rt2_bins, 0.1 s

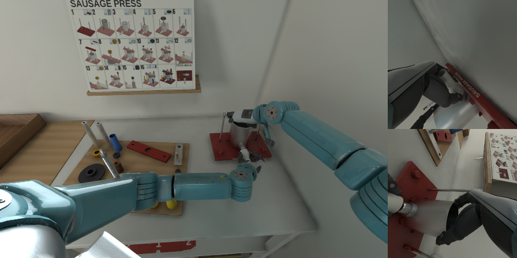R 678 88 134, 64 1 -77, -1 100 0, 85, tips 15 -2 125, 22 98 126, 5 97 126. L 594 37 46, 80 52 -30, -49 85 18, 24, tips 16 -27 124, 25 -66 126, 5 -66 125. Base. Head 27 41. Camera 129 38 550, 67 34 -66, 46 -89 0

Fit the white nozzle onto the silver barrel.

0 128 128 128 128 128 128 69 128 128 128 128 128 128 128 128 128 128 128 128 129 127 128 232 128 128 128 128 128 128 128 128 128 128 128 128 128 128
